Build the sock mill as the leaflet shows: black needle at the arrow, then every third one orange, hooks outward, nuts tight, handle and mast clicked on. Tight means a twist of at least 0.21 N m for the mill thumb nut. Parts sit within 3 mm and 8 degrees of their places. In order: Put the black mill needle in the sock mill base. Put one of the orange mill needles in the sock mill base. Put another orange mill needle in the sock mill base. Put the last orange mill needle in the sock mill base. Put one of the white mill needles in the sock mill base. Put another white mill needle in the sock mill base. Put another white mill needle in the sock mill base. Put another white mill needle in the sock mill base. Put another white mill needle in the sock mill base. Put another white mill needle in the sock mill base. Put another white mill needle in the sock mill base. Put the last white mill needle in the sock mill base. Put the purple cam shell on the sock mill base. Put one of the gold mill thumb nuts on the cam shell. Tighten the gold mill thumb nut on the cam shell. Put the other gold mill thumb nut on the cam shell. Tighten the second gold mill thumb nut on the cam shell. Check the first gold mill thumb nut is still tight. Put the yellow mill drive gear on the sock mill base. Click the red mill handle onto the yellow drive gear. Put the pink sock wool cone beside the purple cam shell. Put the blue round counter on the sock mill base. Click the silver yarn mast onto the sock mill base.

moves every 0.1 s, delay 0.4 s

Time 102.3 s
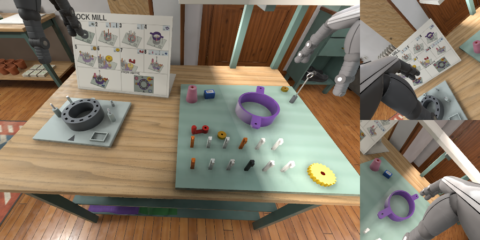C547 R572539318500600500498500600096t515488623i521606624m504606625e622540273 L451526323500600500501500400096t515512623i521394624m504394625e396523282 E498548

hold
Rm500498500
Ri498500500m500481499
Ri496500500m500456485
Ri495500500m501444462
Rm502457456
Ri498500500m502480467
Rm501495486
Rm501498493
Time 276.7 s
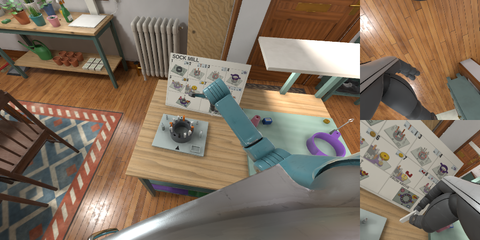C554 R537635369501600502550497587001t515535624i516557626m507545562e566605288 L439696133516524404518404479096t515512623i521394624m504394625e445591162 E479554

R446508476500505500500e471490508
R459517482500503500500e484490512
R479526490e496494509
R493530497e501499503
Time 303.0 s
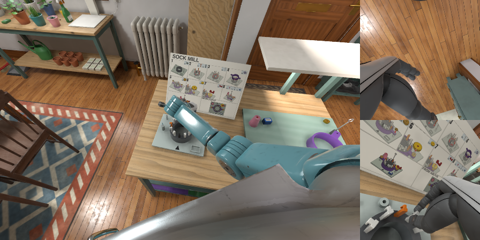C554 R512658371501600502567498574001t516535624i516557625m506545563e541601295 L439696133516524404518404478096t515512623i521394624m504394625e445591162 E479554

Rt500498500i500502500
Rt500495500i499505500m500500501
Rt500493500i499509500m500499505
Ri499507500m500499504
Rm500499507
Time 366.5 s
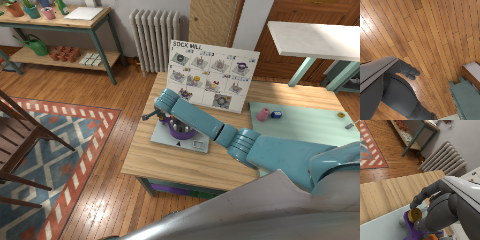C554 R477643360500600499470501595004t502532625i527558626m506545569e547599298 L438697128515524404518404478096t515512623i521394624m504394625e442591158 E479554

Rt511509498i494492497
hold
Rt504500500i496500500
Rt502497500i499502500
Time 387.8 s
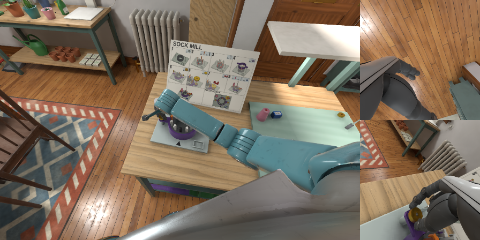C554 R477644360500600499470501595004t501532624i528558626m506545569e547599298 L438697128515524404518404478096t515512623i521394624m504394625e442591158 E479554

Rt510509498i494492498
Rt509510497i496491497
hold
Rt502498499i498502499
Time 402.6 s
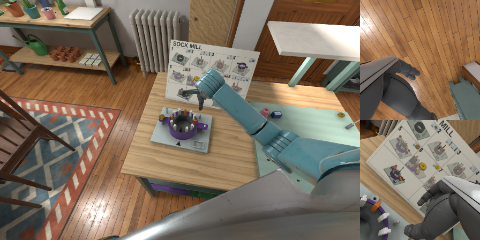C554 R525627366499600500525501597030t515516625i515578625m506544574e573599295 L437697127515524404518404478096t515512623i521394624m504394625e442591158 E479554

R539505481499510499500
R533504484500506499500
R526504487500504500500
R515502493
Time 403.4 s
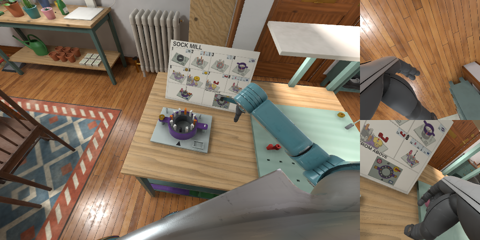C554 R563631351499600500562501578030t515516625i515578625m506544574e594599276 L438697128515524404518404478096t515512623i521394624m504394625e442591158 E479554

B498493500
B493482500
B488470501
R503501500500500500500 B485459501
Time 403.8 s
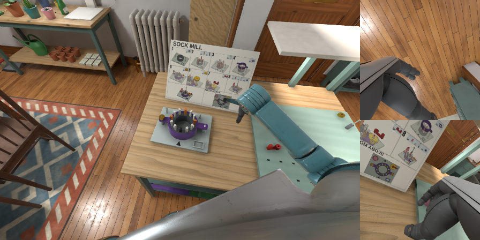C554 R564631351499600500563501578030t515516625i515578625m506544574e595599275 L438697128515524404518404478096t515512623i521394624m504394625e442591158 E479554

B482451501
B480446501
B479443501
B479443501
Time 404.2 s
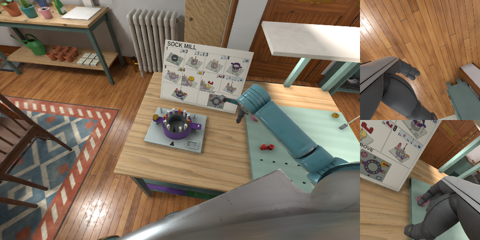C554 R569632350499600500563501578030t515516625i515578625m506544574e597599275 L442698127515524404518404478096t515512623i521394624m504394625e444592158 E479554

R500500500 B480447501
B482453501
B485462501
B490472501
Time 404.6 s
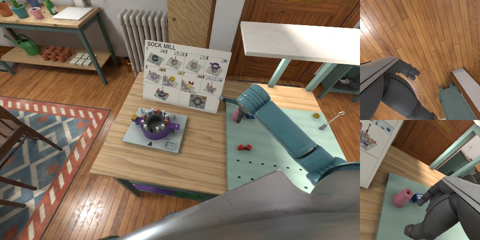C554 R572629351499600500563500577030t515516625i515578625m506544574e598597276 L443696129514524404518404478096t515512623i521394624m504394625e445590160 E479554

B494484501
hold
hold
R512502503500501500500 B500500500
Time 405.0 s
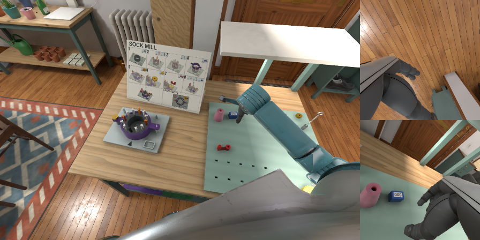C555 R568632350499600500562501578030t515516625i515578625m506544574e597600275 L443698125516524404518404479096t515512623i521394624m504394625e445593156 E479554

R527506507501504500500
R541509509501507499500
R546509510502511498500
R550510512503515496500
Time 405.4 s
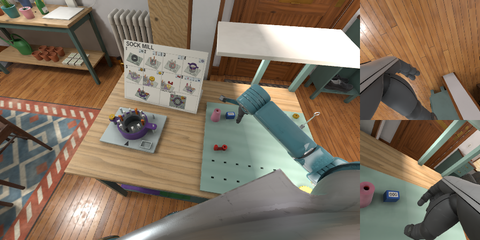C554 R566627351499600500564501577030t515516625i515578625m506544574e596594276 L437693129514524404518404478096t515512623i521394624m504394625e442587160 E479554

R554511513504518496500e505495501
R556512513504519495500e503496506
R557512513503520494500e500497510
R556511513503521494500
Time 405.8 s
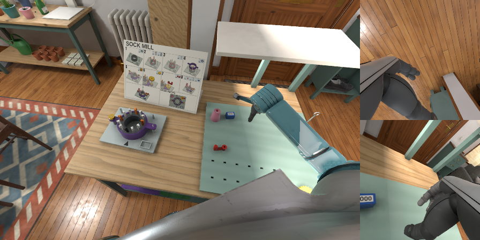C554 R584630355501600502573498568030t515516625i515578625m506544574e600592273 L437693129514524404518404478096t515512623i521394624m504394625e442587160 E479554

R556510514503521494500
R555512514502520494500
R554512514501518495500
R549510512501514495500
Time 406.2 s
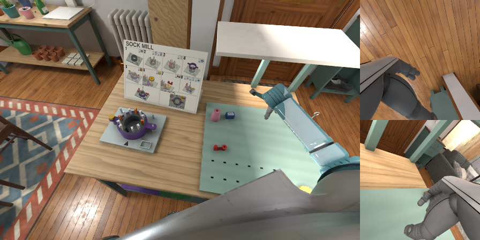C554 R609636361509599505589490544030t515516625i515578625m506544574e601591275 L437693129514524404518404478096t515512623i521394624m504394625e442587160 E479554

R543508510501510496500
R536507509501507497500
R528505508
R516502505500501499500
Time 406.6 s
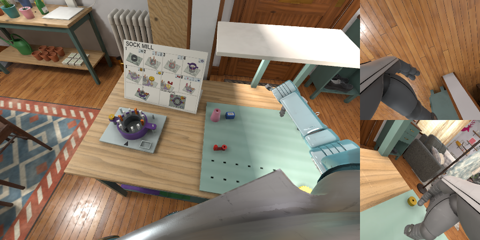C554 R633641366517598503597483518030t515516625i515578625m506544574e597589285 L437693129514524404518404478096t515512623i521394624m504394625e442587160 E479554

hold
hold
hold
R500506501500500504500
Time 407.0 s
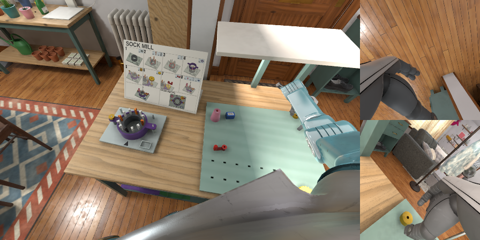C554 R647644369520598502597480509030t515516625i515578625m506544574e595583296 L437693129514524404518404478096t515512623i521394624m504394625e442587160 E479554

R500511501500500507500
R500511500500500509500
R501510500500500509500
R502509501499500508500
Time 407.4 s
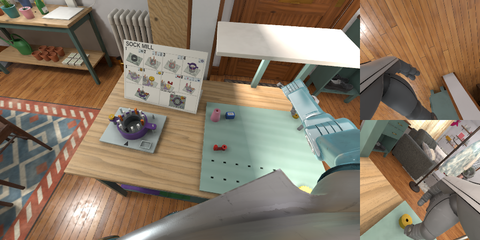C554 R647644369520598501598480509030t515516625i515578625m506544574e595582298 L437693129514524404518404478096t515512623i521394624m504394625e442587160 E479554

R501508501499500507500
R500506500500500505500
R501504500500500504500
hold
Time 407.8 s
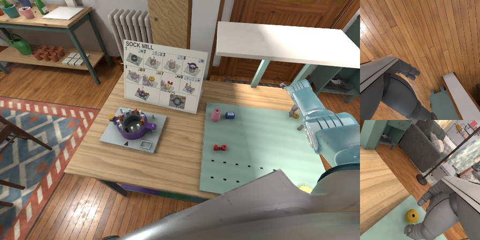C554 R647649370508600501599492509030t515516625i515578625m506544574e594580301 L437693129514524404518404478096t515512623i521394624m504394625e442587160 E479554

R500500500
hold
hold
hold
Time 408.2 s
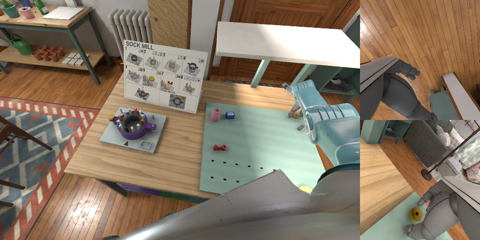C554 R647651370500600501600500509030t515516625i515578625m506544574e593576305 L437693129514524404518404478096t515512623i521394624m504394625e442587160 E479554

hold
hold
R501500500
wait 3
Rt500507500i500495500
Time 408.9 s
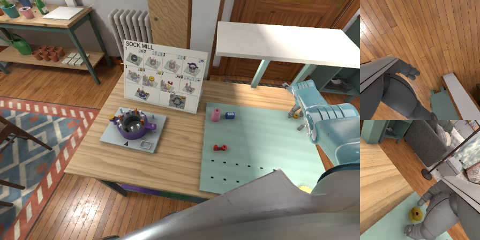C554 R647651370500600501600500509030t515516625i515578625m506544574e593576305 L437693129514524404518404478096t515512623i521394624m504394625e442587160 E479554

hold
Ri500495500
Rt500505500i500495500
Rt500505500i500495500
Rt500505500i500495500
Rt500505500i500494500
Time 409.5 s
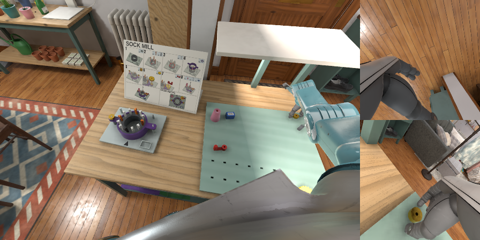C554 R647651370500600501600500509024t515520625i515574625m506544574e593576305 L437693129514524404518404478096t515512623i521394624m504394625e442587160 E479554

Rt500506500i500495500
Rt500506500i500494500
Rt500502499i500497499
Rt501506498i501493498m500500499
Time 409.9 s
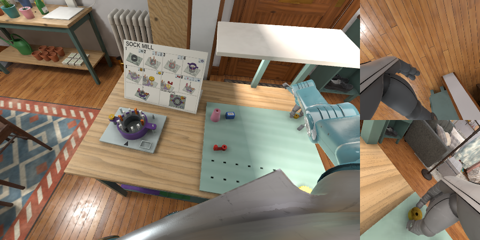C554 R647651370500600501600500509016t515526625i515569626m506544574e593576305 L437693129514524404518404478096t515512623i521394624m504394625e442587160 E479554

Rt501511496i501489496m500500497
Rt501513496i501488496
Rm500500497
Ri502489497m500500497
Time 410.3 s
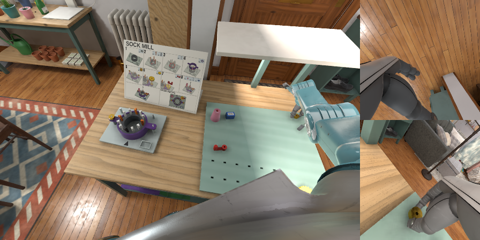C554 R648651370500600501600500509012t515528625i515566626m506544574e593576305 L437693129514524404518404478096t515512623i521394624m504394625e442587160 E479554

Rm500500497
Rm500500497
R500498501500500499500
R499495501500500498500m500500497
R499492500500500495500
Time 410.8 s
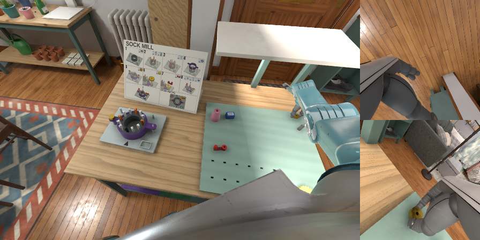C554 R648651370500600501600500509010t515529624i515565625m506544570e593576305 L437693129514524404518404478096t515512623i521394624m504394625e442587160 E479554

R498489499501500492500
R497488499501500489500m500500497
R497488500501500488500
R491490500501500490500
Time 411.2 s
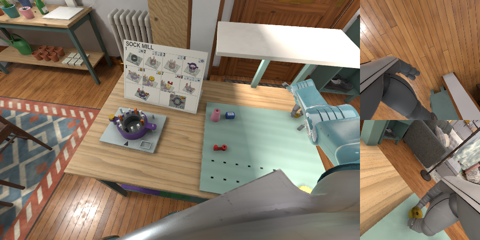C554 R647649370502600501600498509010t515529624i516565625m506544567e593576304 L437693129514524404518404478096t515512623i521394624m504394625e442587160 E479554

R480494497501498495500m500501499
R467496495500495498500e504513479
R454497494500491500500e505514475
R446496493500486500500
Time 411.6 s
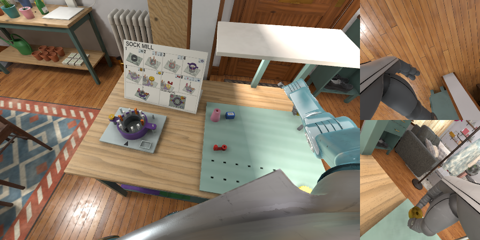C554 R647644370518598502598482509010t515529624i516565625m506544564e594582299 L437693129514524404518404478096t515512623i521394624m504394625e442587160 E479554

R441496492499483501500
R439495492499482501500
R438495492499482501500
R442495492500483500500
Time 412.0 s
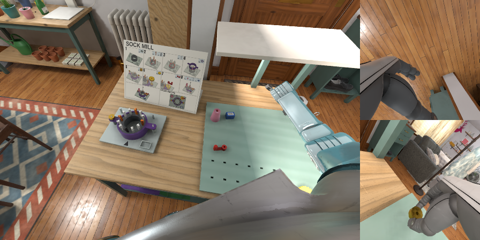C554 R631643368521598505596478518011t515529624i516565625m506545563e596587290 L437693129514524404518404478096t515512623i521394624m504394625e442587160 E479554

R447496493500486500500e495506492
R455497495500490501500e494505498
R465497497499494501500
R477498498
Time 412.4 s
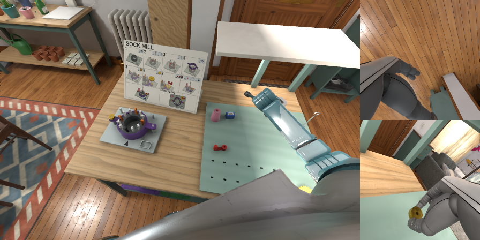C554 R605640365519598510588479543011t515529624i516565625m506545563e595593279 L437693129514524404518404478096t515512623i521394624m504394625e442587160 E479554

R490499499500499500500
hold
hold
hold
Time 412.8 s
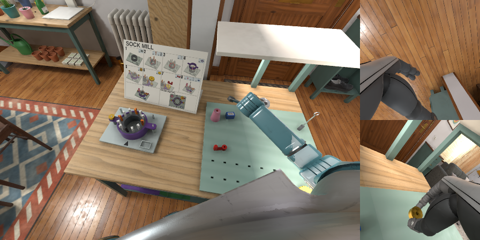C554 R587638363517598512582479554011t515529624i516565625m506545563e592596277 L437693129514524404518404478096t515512623i521394624m504394625e442587160 E479554

R500500500 B501502499
B503509496
B506519492
B509530487
B512539483
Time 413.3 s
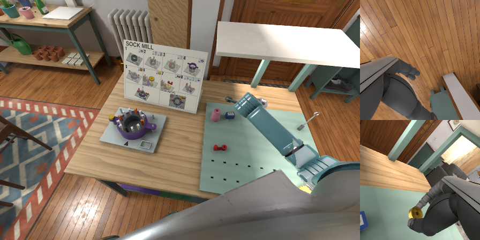C554 R586638362517598512581479554011t515529624i516565625m506545563e591596277 L437693129514524404518404478096t515512623i521394624m504394625e442587159 E479554

B515546480
B517552477
B518557475
B519561474
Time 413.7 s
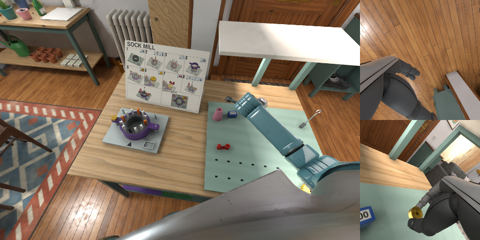C555 R584644361517598512581479555011t515529624i516565625m506545563e591602276 L438698126515524404518404478096t515512623i521394624m504394625e443593156 E479554

B520563473
B521562473
B520560473
B519557475
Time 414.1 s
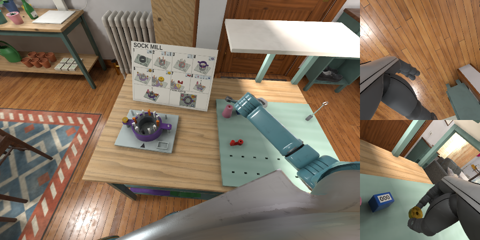C554 R585644362517598512582479554011t515529624i516565625m506545563e590601277 L435698129514524404518404478096t515512623i521394624m504394625e440592159 E479554

B517552477
B515545480
B512538483
B509529487
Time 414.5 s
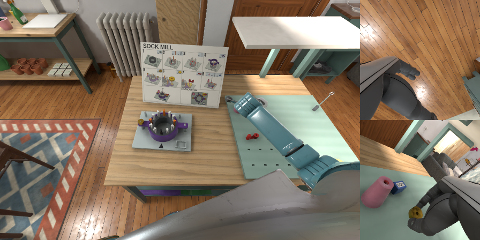C554 R583642359517598512582479554011t515529624i516565625m506545563e588600274 L433697126514524404518404478096t515512623i521394624m504394625e438591157 E479554

B506520491
B503510496
hold
hold
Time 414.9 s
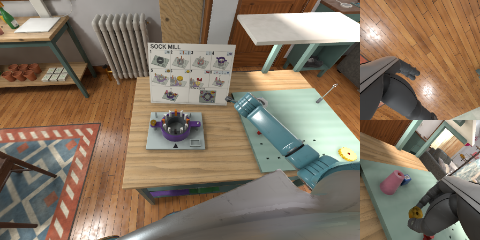C555 R585645358517598512581479554011t515529624i516565625m506545563e591603273 L437699124515524404518404478096t515512623i521394624m504394625e442594154 E479554

hold
hold
R498499500
R490498498
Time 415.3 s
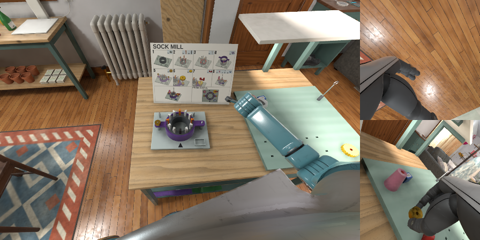C555 R585643360517598512581479555011t515529624i516565625m506545563e592601275 L440697124516524404518404479096t515512623i521394624m504394625e445591155 E479554

R480495496500499501500
R467492495499493502500
R458490495497486503500
R451489494496480504500
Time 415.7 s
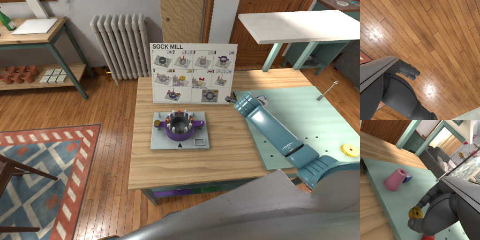C555 R584643360517598512581479555011t515529624i516565625m506545563e591601275 L440697124516524404518404479096t515512623i521394624m504394625e444591155 E479554

R447488493495477504500e497499505
R444488492494475504500e496499509
R444489493494475504500e492499511
R445492493493475504500e488500512
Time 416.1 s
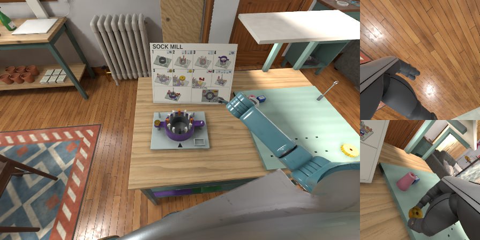C555 R571640358513598512575482564011t515529624i516565625m506545563e588602276 L440697124516524404518404479096t515512623i521394624m504394625e444591155 E479554

R446494494494477503500e484501514
R452499494495483502500
R461504495497489502500
R476511496
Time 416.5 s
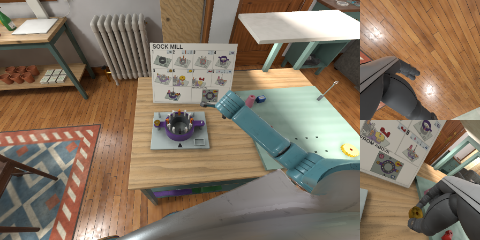C555 R547635354504600507548492587011t515529624i516565625m506545563e585602279 L440697124516524404518404479096t515512623i521394624m504394625e444591155 E479554

R490515498499498501500
R498511499
hold
hold
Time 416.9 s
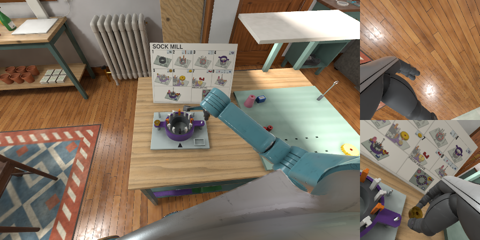C555 R527634351501600500524499597011t515529624i516565625m506545563e577603283 L440697124516524404518404479096t515512623i521394624m504394625e444591155 E479554

hold
R500501500501500500500
R500502500
R501503499
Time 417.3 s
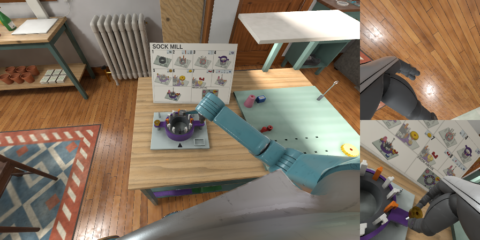C555 R524638351500600500522500598011t515529624i516565625m506545563e576604282 L439697124516524404518404479096t515512623i521394624m504394625e444591155 E479554

R501503499
R500502500
R500502500
R500502500t502512497
R500503500
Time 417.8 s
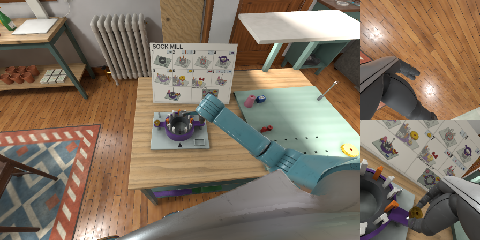C555 R524639351500600500522500598011t515529624i516565625m506545563e576604282 L439697124516524404518404479096t515512623i521394624m504394625e444591155 E479554

R500503500
R500503500
R500504500
R499505500
